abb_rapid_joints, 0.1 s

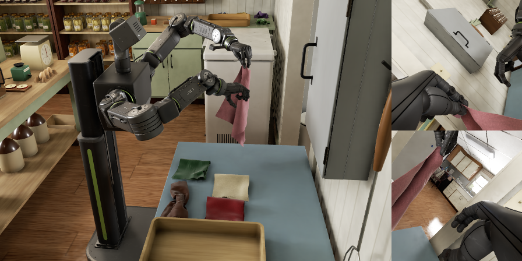R joints 112 56 -93 119 67 -47 47, 541 -105 1072, 37 22 -90, 77 47 43, 36, tips 12 15 104, 20 64 105, 6 64 105, -8 33 55, -18 33 49. L joints 141 44 -125 104 131 -15 -7, 559 63 1163, 38 -43 -82, -54 62 -58, 0, tips 13 -35 106, 22 -41 105, 4 -41 106, -8 -36 47, -18 -35 43. Torso joints 618. Base. Camera 561 -1469 1675, -13 87 -47, 99 13 -3
T_ROB_R: MoveAbsJ [111.7,55.6,-93.5,118.8,66.5,-46.5,47.3], vmax, fine, tool0;
T_ROB_R: g_MoveTo 35.8;
T_ROB_R: Set_thumb [12.2,15.3,104.2];
T_ROB_R: Set_index [19.8,63.5,105.4];
T_ROB_R: Set_middle [5.6,63.7,104.9];
T_ROB_R: Set_ring [-8.3,33.5,55.5];
T_ROB_R: Set_little [-17.7,33.3,49.4];
T_ROB_L: MoveAbsJ [141.4,43.8,-125.5,103.6,131.0,-14.7,-6.9], vmax, fine, tool0;
T_ROB_L: g_MoveTo 0.0;
T_ROB_L: Set_thumb [12.8,-35.4,105.7];
T_ROB_L: Set_index [21.6,-40.6,105.1];
T_ROB_L: Set_middle [3.9,-40.9,106.4];
T_ROB_L: Set_ring [-8.5,-36.3,47.0];
T_ROB_L: Set_little [-18.3,-35.3,42.9];
Set_torso [617.5];
Set_base [0.0,0.0,0.0];

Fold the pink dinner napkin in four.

T_ROB_R: MoveAbsJ [111.5,59.1,-93.2,119.3,70.3,-43.7,41.5], vmax, fine, tool0;
T_ROB_R: g_MoveTo 37.8;
T_ROB_R: Set_thumb [12.2,14.1,104.2];
T_ROB_R: Set_index [19.8,63.8,105.4];
T_ROB_R: Set_middle [5.6,64.9,104.9];
T_ROB_R: Set_little [-18.2,33.3,48.9];
T_ROB_L: MoveAbsJ [141.5,43.7,-125.5,103.6,131.0,-14.6,-6.8], vmax, fine, tool0;
T_ROB_L: g_MoveTo 0.4;
T_ROB_L: Set_thumb [13.7,-51.9,100.2];
T_ROB_L: Set_index [18.2,-33.5,102.4];
T_ROB_L: Set_middle [4.0,-32.3,101.9];
T_ROB_L: Set_ring [-8.6,-36.2,46.7];
T_ROB_L: Set_little [-17.9,-35.1,43.2];
Set_base [0.1,0.0,0.0];
